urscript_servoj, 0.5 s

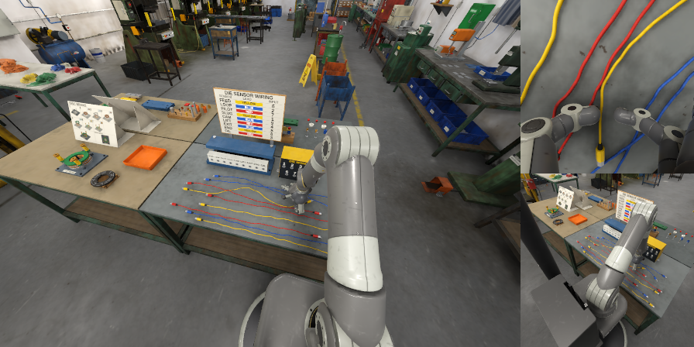R joints -13 50 1 105 2 21 -31, 600 145 14, 11 8 -99, 84 53 14, 18, tips 0 -22 158, 30 123 158, 0 19 160, -30 125 157. Torso joints 840. Base. Camera 16 179 888, 64 19 -74, 29 -96 0
servoj([-0.2302, 0.8644, 0.0105, 1.8361, 0.0347, 0.3648, -0.5394])
rq_move(226)
set_thumb([0.000, -0.022, 0.158])
set_index([0.030, 0.123, 0.158])
set_middle([0.000, 0.019, 0.160])
set_ring([-0.030, 0.125, 0.157])
set_torso([0.840])
set_base([0.000, 0.000, 0.0000])

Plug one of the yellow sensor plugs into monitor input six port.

servoj([-0.3339, 0.8479, -0.1034, 1.7368, -0.0175, 0.6414, -0.4500])
rq_move(224)
set_index([0.030, 0.125, 0.157])
set_ring([-0.030, 0.124, 0.157])
